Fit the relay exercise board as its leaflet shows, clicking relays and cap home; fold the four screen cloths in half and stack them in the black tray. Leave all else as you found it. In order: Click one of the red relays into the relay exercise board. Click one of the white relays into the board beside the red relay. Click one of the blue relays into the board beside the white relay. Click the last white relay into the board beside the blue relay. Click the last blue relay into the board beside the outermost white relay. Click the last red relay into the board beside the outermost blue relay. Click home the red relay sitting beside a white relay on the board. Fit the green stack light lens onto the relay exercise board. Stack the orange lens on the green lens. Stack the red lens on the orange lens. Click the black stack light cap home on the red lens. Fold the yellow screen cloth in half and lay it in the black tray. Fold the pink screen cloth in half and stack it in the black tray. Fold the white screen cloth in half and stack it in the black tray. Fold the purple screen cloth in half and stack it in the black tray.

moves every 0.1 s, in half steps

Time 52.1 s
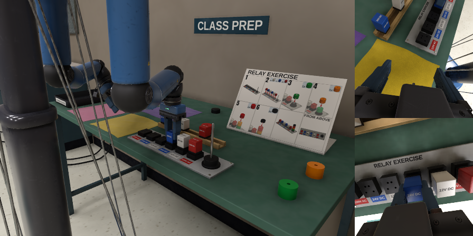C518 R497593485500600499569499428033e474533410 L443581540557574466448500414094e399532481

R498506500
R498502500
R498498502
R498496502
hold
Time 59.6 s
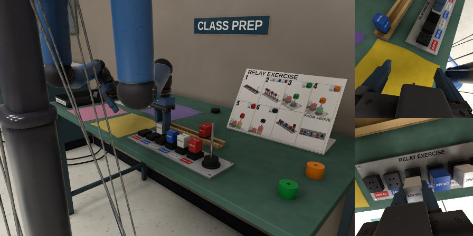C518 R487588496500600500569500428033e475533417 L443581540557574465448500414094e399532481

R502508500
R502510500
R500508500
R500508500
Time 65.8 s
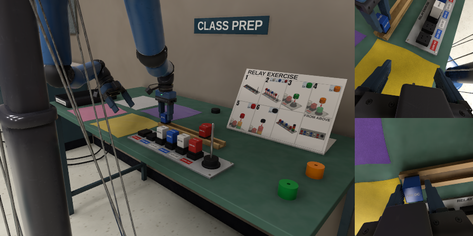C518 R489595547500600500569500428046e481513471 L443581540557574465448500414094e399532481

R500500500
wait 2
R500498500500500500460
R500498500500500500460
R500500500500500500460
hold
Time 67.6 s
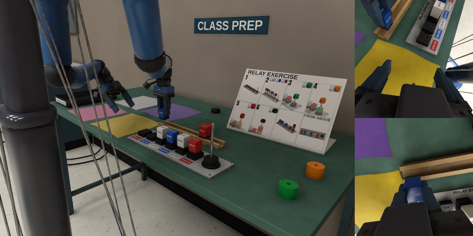C518 R486587544500600500569500428033e479517465 L443581540557574465448500414094e399532481

R453484449
R463490441
R477494436
R488498432
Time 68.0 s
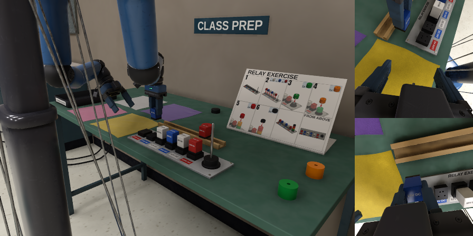C518 R478585532500600500569500428033e476525452 L443581540557574465448500414094e399532481

R497498428
R499498426
R499500426
R499502428
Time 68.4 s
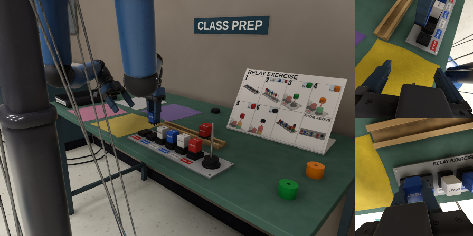C518 R477584516500600500569500428033e476530436 L443581540557574465448500414094e399532481

R500504434
R500516459
R501526484
R500518498
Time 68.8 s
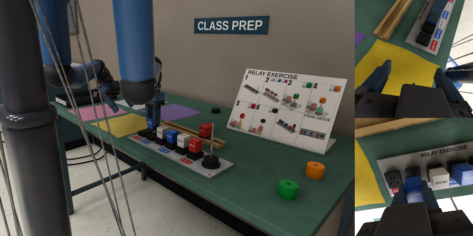C518 R477587506500600500569500428033e475532427 L443581540557574465448500414094e399532481

R500506502
hold
hold
hold
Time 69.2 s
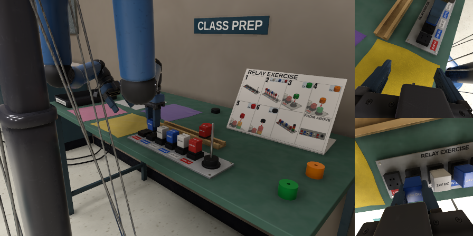C518 R477588507500600500569500428033e475532427 L443581540557574465448500414094e399532481

hold
R500502498
R502506498
R502508500
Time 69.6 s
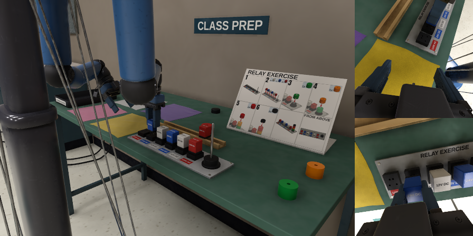C518 R477589506500600500569500428033e475532426 L443581540557574465448500414094e399532481

R500508500
R500508500
R500508500
R500508500
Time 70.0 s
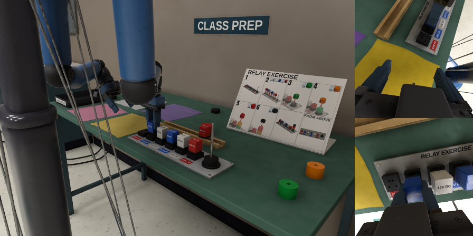C518 R477591506500600500569500428033e475532427 L443581540557574465448500414094e399532481

R500510498
hold
hold
hold
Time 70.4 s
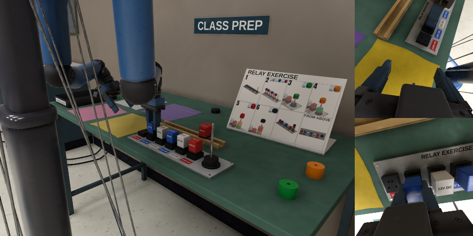C518 R477592506500600500569500428033e475532426 L443581540557574465448500414094e399532481

R500510498
R500516498
R500520498
R500522498
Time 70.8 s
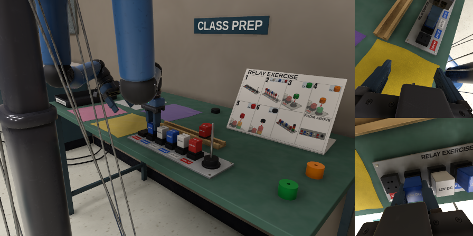C518 R477593506500600500569500428033e475532427 L443581540557574466448500414094e399532481

R500522498
R500522498
hold
hold
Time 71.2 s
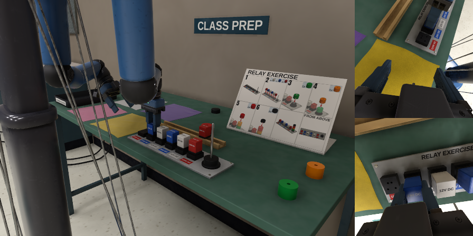C518 R477593506500600500569500428033e475532427 L443581540557574466448500414094e399532481

hold
R500518498
R500512498
R500506498
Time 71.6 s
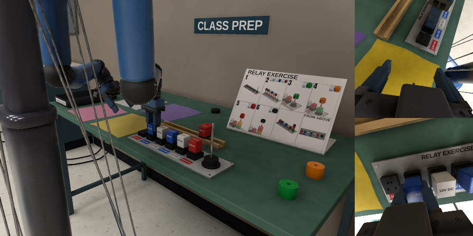C518 R477593506500600500569500428033e475532427 L443581540557574465448500414094e399532481

R500502498
R500498498
R500496498
hold
hold
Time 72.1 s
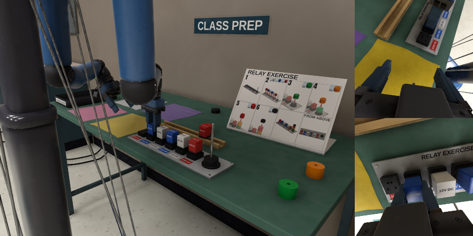C518 R477593506500600500569500428033e475532426 L443581540557574465448500414094e399532481

R498498498
R498500498500500500513
hold
hold
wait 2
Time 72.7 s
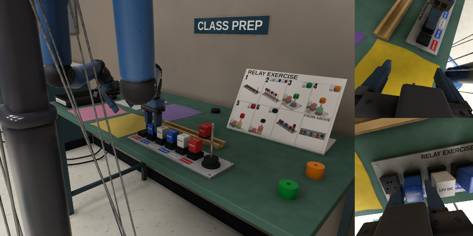C518 R477593506500600500569500428046e475532426 L443581540557574465448500414094e399532481

R500500500
hold
hold
R500484500
R500468500
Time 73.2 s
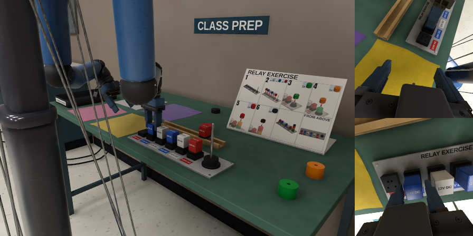C518 R477591506500600500569500428046e475532426 L443581540557574465448500414094e399532481

R504454501
R510446500
R529460500
R549482498
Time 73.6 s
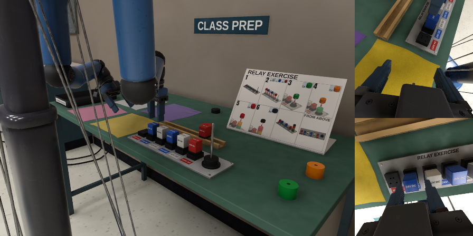C518 R482582506500600500569500428046e476532427 L443581540557574465448500414094e399532481

R564494497
R570500498
R570502496
R568500496
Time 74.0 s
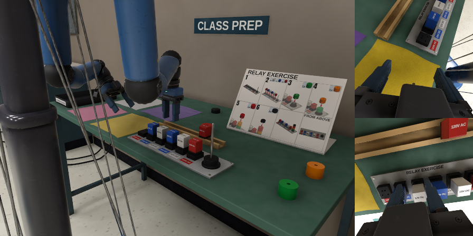C518 R497582505499600500569500428046e478532428 L443581540557574465448500414094e399532481

R568500498
R570502498
R570502498
R570500498
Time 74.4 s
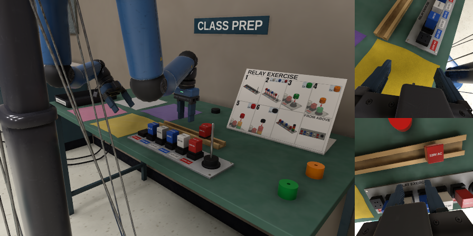C518 R512582505499600500569500428046e482531431 L443581540557574465448500414094e399532481

R570500496
R568502496
R564506497
R556514497
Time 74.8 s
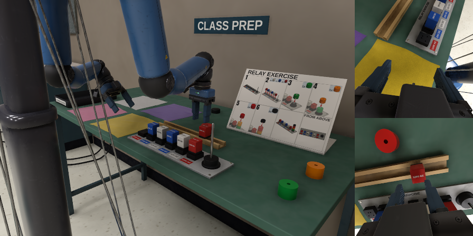C518 R527583504499600500569500428046e487530435 L443581540557574465448500414094e399532481

R535534499
R515552499
R502550500
R498536500
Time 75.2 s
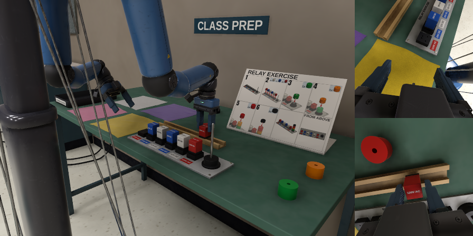C518 R530593504500600500569500428046e489529437 L443581540557574465448500414094e399532481

R498518500
hold
R500500500
hold
R500500500500500500460
R500500500500500500460
R500500500500500500460
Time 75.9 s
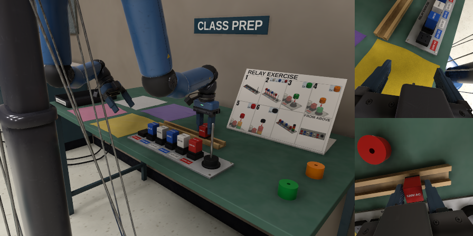C518 R530595504500600500569500428046e488529436 L443581540557574465448500414094e399532481

hold
R500498500500500500460
R500500500500500500490
R500500500500500500490
R500500500500500500490
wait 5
R500482500
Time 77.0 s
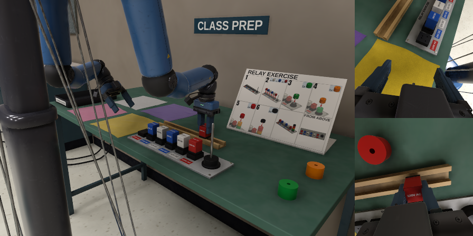C518 R530595504500600500569500428033e489529437 L443581540557574465448500414094e399532481

R496464501
R480460508
R460466514
R440476522
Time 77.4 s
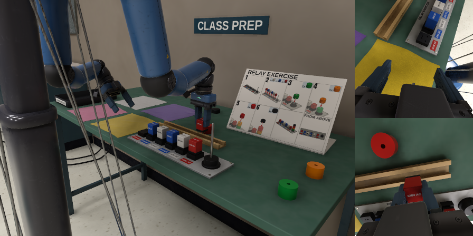C518 R526587506500600500569500428033e487529436 L443581540557574465448500414094e399532481

R427486527
R422492529
R424494529
R424494529
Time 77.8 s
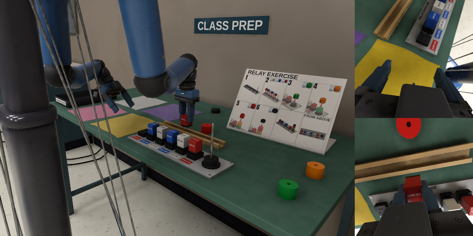C518 R509585512500600500569500428033e483530437 L443581540557574465448500414094e399532481

R424492529
R424492529
R422494529
R421496526
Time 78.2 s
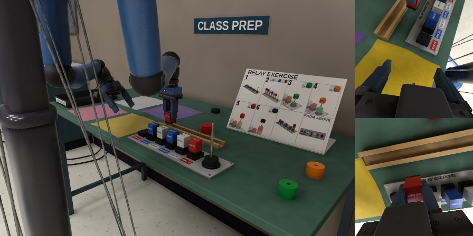C518 R492583519500600500569500428033e479529440 L443581540557574465448500414094e399532481

R422498522
R423498514
R425500505
R432504482
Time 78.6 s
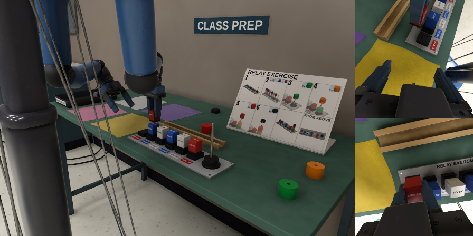C518 R475583522500600500569500428033e475528442 L443581540557574465448500414094e399532481

R444508466
R467520473
R488528487
R497520495
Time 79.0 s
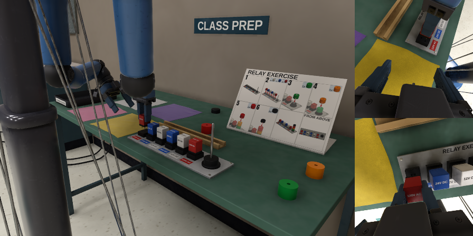C518 R467587517500600500569500428033e473530437 L443581540557574465448500414094e399532481

hold
R502500502
hold
hold
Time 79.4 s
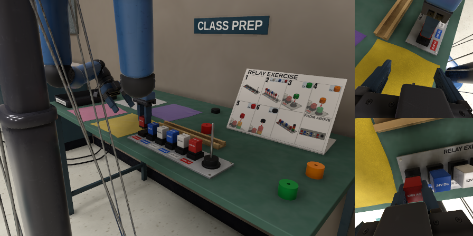C518 R467588517500600500569500428033e473530437 L443581540557574465448500414094e399532481

R500502500
R500506500
R500508500
R500508500
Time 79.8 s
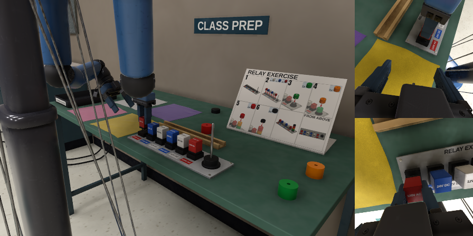C518 R467590517500600500569500428033e473530437 L443581540557574465448500414094e399532481

R500508500
R500508500
R500508500
R500510500
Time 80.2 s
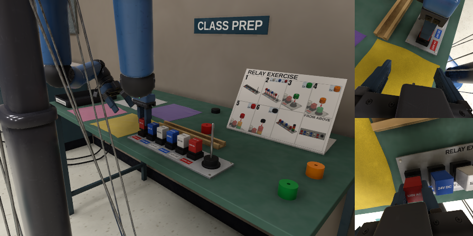C518 R467591517500600500569500428033e473530438 L443581540557574465448500414094e399532481

hold
hold
hold
R500510500
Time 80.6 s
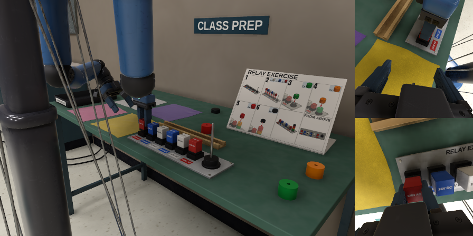C518 R467592517500600500569500428033e473530438 L443581540557574465448500414094e399532481

R500516500
R500520500
R500522500
R500522500
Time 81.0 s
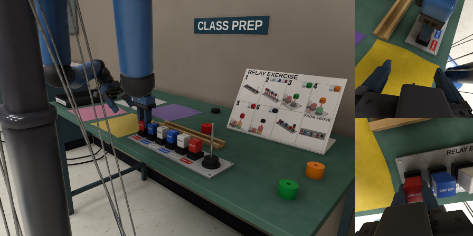C518 R467593517500600500569500428033e473530438 L443581540557574466448500414094e399532481

R500522500
hold
hold
hold
R500518500
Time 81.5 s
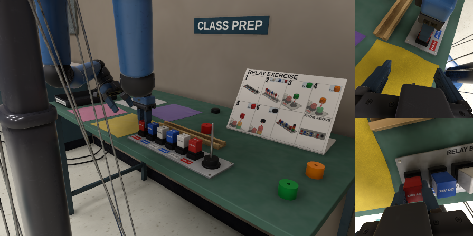C518 R467593517500600500569500428033e473530438 L443581540557574466448500414094e399532481

R500512500
R500506500
R500502500
R500498500
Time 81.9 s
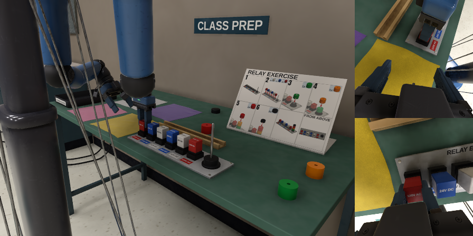C518 R467593517500600500569500428033e473530437 L443581540557574465448500414094e399532481

R500496500
hold
hold
R500498500
R500500500500500500513
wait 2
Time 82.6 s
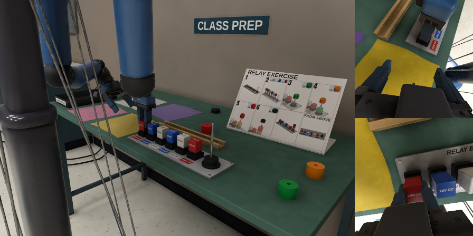C518 R467593517500600500569500428033e473530437 L443581540557574465448500414094e399532481

hold
hold
hold
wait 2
R498482500
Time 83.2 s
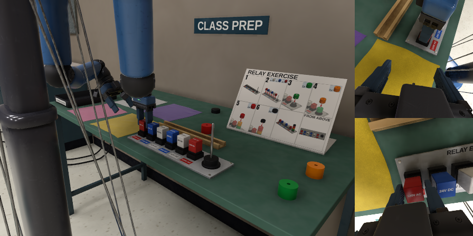C518 R467593517500600500569500428046e473530437 L443581540557574465448500414094e399532481

R500464498
R510454490
R521454478
R537470461
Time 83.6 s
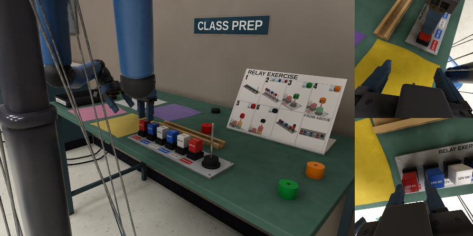C518 R469584515500600500569500428046e474530435 L443581540557574465448500414094e399532481

R552490446
R558498439
R558500437
R558500439
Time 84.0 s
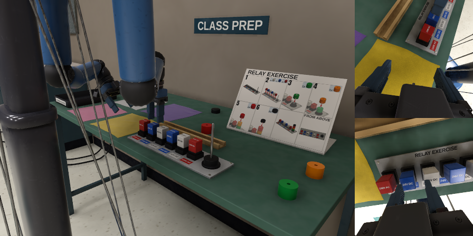C518 R482582502499600500569501428046e476532423 L443581540557574465448500414094e399532481

R557500441
R560500439
R560500439
R558500439
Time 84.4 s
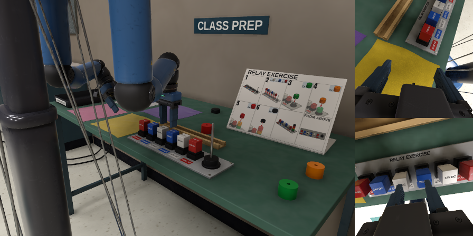C518 R495582489499600500569501428046e474533412 L443581540557574465448500414094e399532481

R558500439
R558500439
R559500441
R559500441498500498500
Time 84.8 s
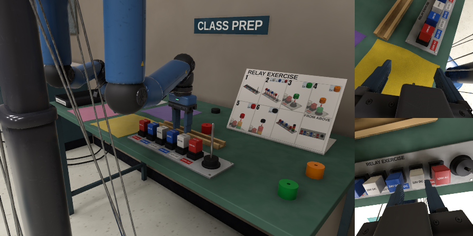C518 R507582475499600500569501428046e470532405 L443581540557574465448500414094e399532481

R557504443
R544522454
R529540471
R513548486
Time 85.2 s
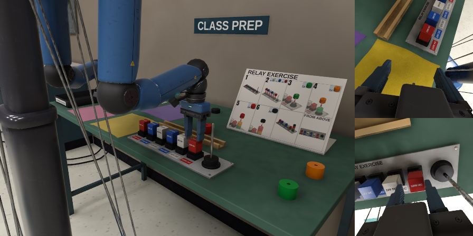C518 R517587465500600500569500428046e466532404 L443581540557574465448500414094e399532481

R505542495
R502524500
R500506500
hold
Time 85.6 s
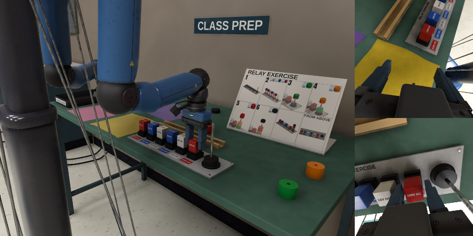C518 R518592465500600500569500428046e466532404 L443581540557574465448500414094e399532481

hold
R500500500500500500460
R500500500500500500460
R500500500500500500460
hold
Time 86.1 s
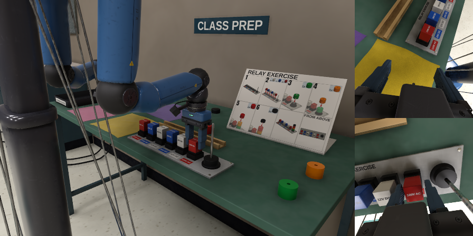C518 R517592465500600500569500428042e466532404 L443581540557574465448500414094e399532481

hold
R500500500500500500465
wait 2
R500504500
R500508500
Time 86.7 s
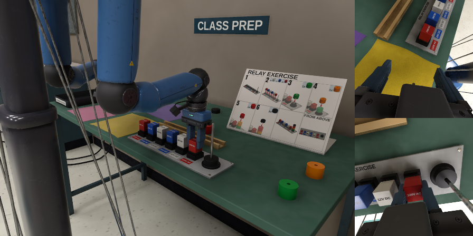C518 R517593465500600500569500428033e466532404 L443581540557574465448500414094e399532481

R500512500
R500516500
R500518500
R500520500
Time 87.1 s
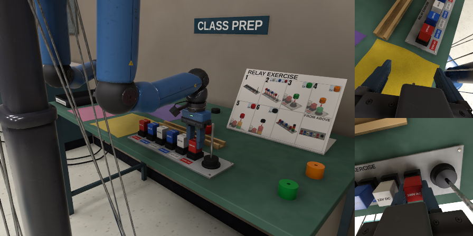C518 R517593465501600500569499428033e466532404 L442581540558574465448500414094e399532481

R500522500
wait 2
R500512500
R500504500
R500494500
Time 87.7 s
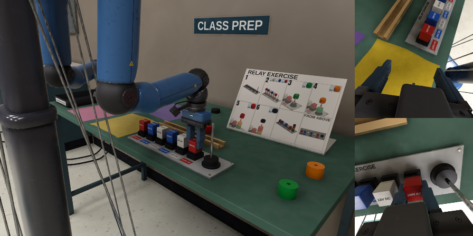C518 R517593465500600500569500428033e466532404 L443581540557574465448500414094e399532481

R500486500
R500478500
R500472500
R500476500
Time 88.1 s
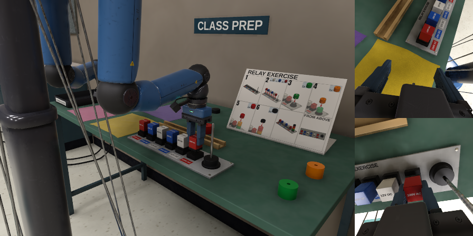C518 R518589465500600500569500428033e466532404 L443581540557574465448500414094e399532481

R498488500
hold
hold
hold
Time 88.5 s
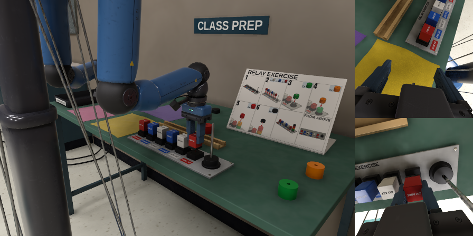C518 R517588465500600500569500428033e466532404 L443581540557574465448500414094e399532481

R500498500
hold
R500502500
R500508500
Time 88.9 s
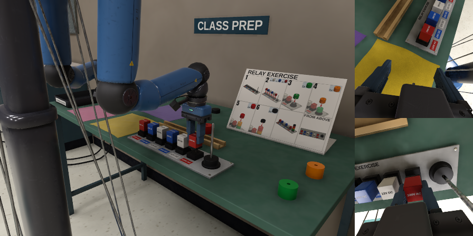C518 R517588465500600500569500428033e466532404 L443581540557574465448500414094e399532481

R500510500
R500510500
R500512500
R500512500
